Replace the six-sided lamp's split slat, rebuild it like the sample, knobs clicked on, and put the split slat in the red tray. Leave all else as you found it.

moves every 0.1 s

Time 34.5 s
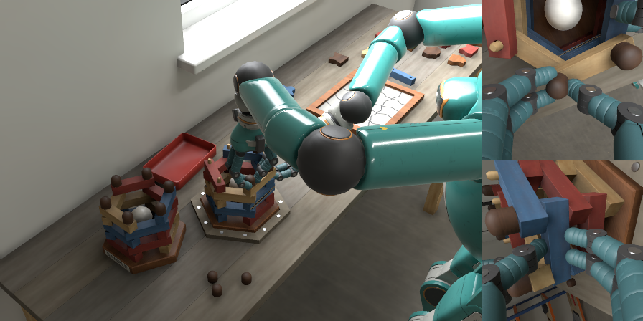C540 R513702486419548468545588518015t500478646i512510644m488510644e599660567 L505691466500600500593500537006t500510643i512486646m488487645e529622396

L497485499t500469479i500529485m500526487
L499488495t500474485i500526487m500523489
L501491489t500478488i500523489m500519491
L507506475t500478489
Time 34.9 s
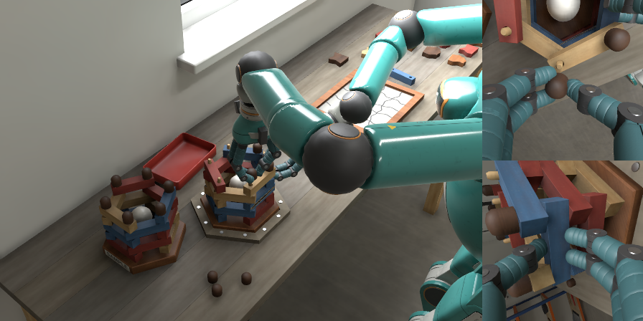C540 R513702486419548468545588518015t500478646i512510644m488510644e599660567 L506685462500600500593500537007t500510643i512486646m488487646e531619393

L513523462e514499466
L516539457e516503464
L515548460t500479489i500522490m500518492
L512557468
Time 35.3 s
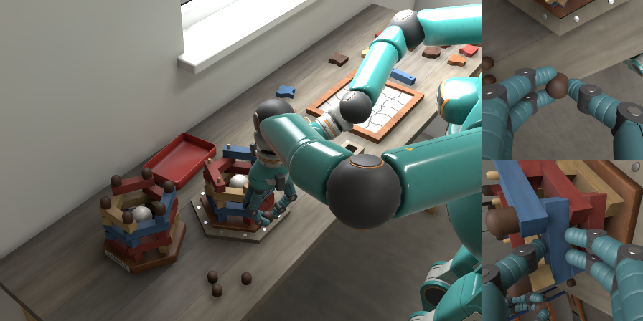C540 R513702486419548468545588518015t500478646i512510644m488510644e599660567 L514702445500600500593500537007t500511644i512486646m488487646e537620379

L507560478t500481490i500520491m500516493
L502556488
L498546495t500482491i500519491m500515494
L497530499
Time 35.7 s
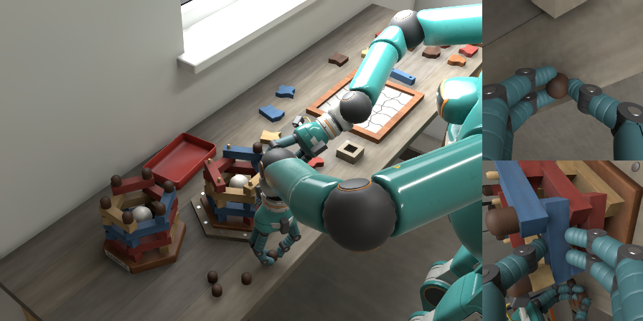C540 R513702486419548468545588518015t500478646i512510644m488510644e599660567 L516723441500600500593500537008t500511644i512486646m488487646e537629378

L497516500
L497507500
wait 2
R490515497
L497503500t500487494i500513495m500511496
Lt500495498i500505498m500504498
